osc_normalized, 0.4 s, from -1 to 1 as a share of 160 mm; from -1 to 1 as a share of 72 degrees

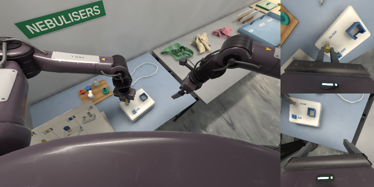R 414 -215 1040, 16 22 -96, 80 -60 0, 110. L 406 75 926, 0 0 -100, -25 -97 0, 19. Base. Camera 121 -3 1528, 48 -1 -88, -2 -100 0

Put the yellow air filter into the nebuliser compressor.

[0.000, 0.000, 0.000, 0.000, 0.000, 0.000, -1.00, 0.006, 0.010, -0.059, 0.000, 0.000, 0.000, 0.68, 0.000, 0.000, 0.000]
